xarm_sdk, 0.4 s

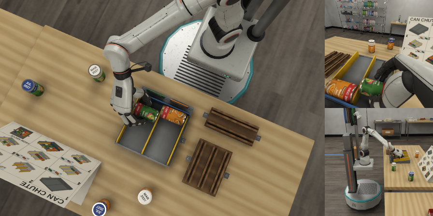R 540 -166 72, 1 51 -86, 100 -1 1, 53, tips 21 27 177, 34 101 178, 9 102 178, -14 61 80, -31 60 72. Base. Camera 669 -35 1220, -15 -6 -99, -40 92 1
arm.set_servo_cartesian([539.7, -166.3, 72.1, 179.6, -31.0, 89.5])
arm.set_gripper_position(332)
arm.move_thumb(21.3, 26.9, 176.5)
arm.move_index(34.1, 100.9, 178.3)
arm.move_middle(9.4, 102.0, 177.8)
arm.move_ring(-14.1, 61.1, 79.6)
arm.move_little(-31.4, 59.7, 72.3)
base.move(0.0, 0.0, 0.0)

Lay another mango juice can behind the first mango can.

arm.set_servo_cartesian([545.9, -163.2, 128.9, 179.6, -27.2, 89.4])
arm.set_gripper_position(462)
arm.move_thumb(21.2, 18.8, 176.6)
arm.move_index(34.1, 113.9, 178.3)
arm.move_middle(9.4, 113.9, 177.8)
arm.move_ring(-14.0, 57.1, 89.1)
arm.move_little(-30.2, 56.4, 80.0)
